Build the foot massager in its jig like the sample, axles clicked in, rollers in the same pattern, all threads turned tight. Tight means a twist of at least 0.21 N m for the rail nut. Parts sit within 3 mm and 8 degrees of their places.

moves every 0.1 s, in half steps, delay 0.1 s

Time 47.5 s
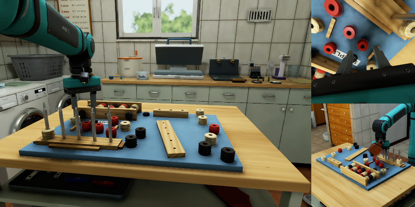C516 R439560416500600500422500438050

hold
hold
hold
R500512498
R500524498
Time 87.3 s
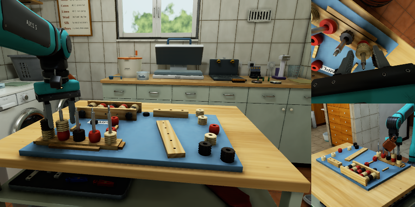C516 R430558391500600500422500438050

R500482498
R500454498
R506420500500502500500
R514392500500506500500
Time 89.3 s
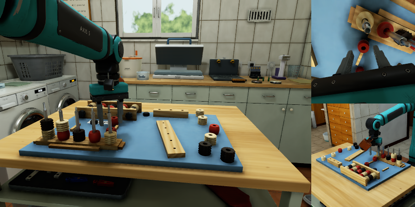C516 R464561402500600500411500455050

R498514498
R498530498
R498542498
R500540498
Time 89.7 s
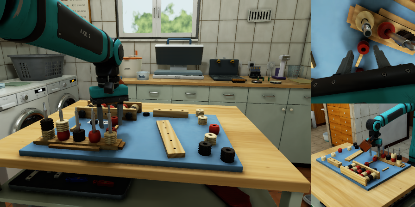C516 R464564402500600500411500455050

R500526498
hold
hold
hold
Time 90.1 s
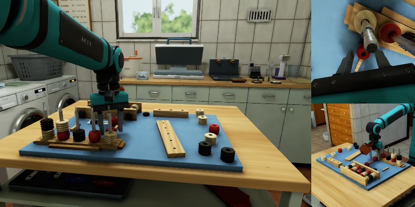C516 R464569402500600500411500455050

R500498500500500500460
R500498500500500500460
R500498498500500500460
R500498498500500500490
R500494498500500500490
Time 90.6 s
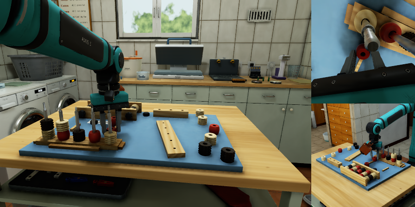C516 R464569402500600500411500455036

R500470498500500500490
R498438498500498500500
R498400498500494500500
R498376498500490500500
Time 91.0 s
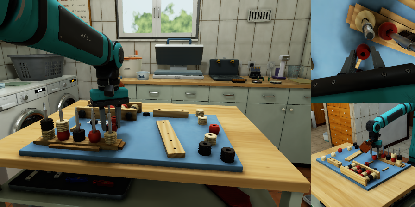C516 R464564402500600500411500455036

R496362496500486500500
R490362492500482500500
R463380475500480500500
R433408458500480500500
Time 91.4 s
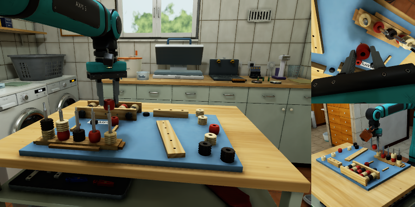C516 R463542402500600500415500448036

R406450441500482500500
R396486434500486500500
R412514445500490502500
R435526458498494502500
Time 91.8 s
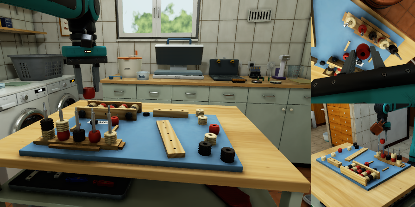C516 R447534392501600501421501439036

R465522477
hold
hold
hold
